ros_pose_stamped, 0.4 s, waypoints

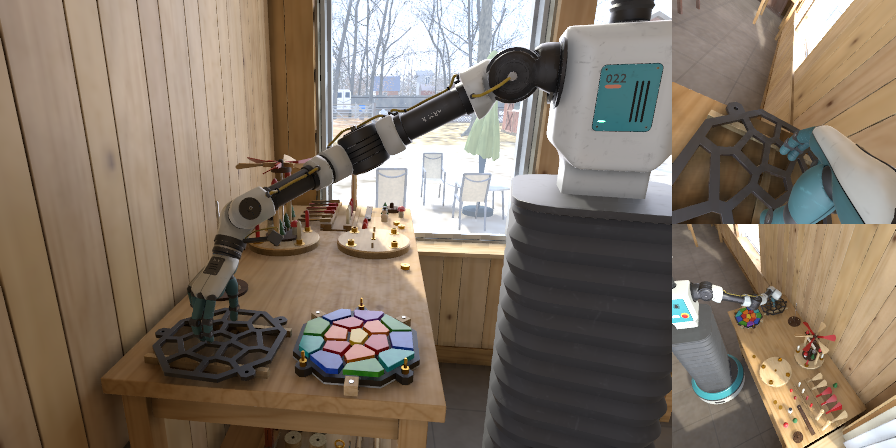R 328 -680 54, 0 0 -100, 100 -2 0, 71, tips 15 4 125, 23 90 125, 6 90 126, -10 40 66, -21 39 59. Base. Camera 933 -184 489, -89 -36 -29, -37 93 0
pose: {position: {x: 0.3280, y: -0.6801, z: 0.0535}, orientation: {x: -0.716, y: -0.699, z: -0.001, w: 0.001}}
gripper: {position: 0.0707}
thumb: {thumb_x: 0.0149, thumb_y: 0.0039, thumb_z: 0.1248}
index: {index_x: 0.0235, index_y: 0.0897, index_z: 0.1253}
middle: {middle_x: 0.0064, middle_y: 0.0896, middle_z: 0.1256}
ring: {ring_x: -0.0097, ring_y: 0.0402, ring_z: 0.0660}
little: {little_x: -0.0210, little_y: 0.0395, little_z: 0.0593}
base: {forward: 0.0000, left: 0.0000, turn_left: 0.000}

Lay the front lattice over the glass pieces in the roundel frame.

pose: {position: {x: 0.3297, y: -0.6788, z: 0.0537}, orientation: {x: -0.710, y: -0.704, z: 0.000, w: 0.000}}
gripper: {position: 0.0709}
index: {index_x: 0.0234, index_y: 0.0899, index_z: 0.1253}
middle: {middle_x: 0.0063, middle_y: 0.0897, middle_z: 0.1256}
ring: {ring_x: -0.0098, ring_y: 0.0411, ring_z: 0.0654}
little: {little_x: -0.0207, little_y: 0.0395, little_z: 0.0593}
base: {forward: 0.0003, left: 0.0001, turn_left: 0.000}
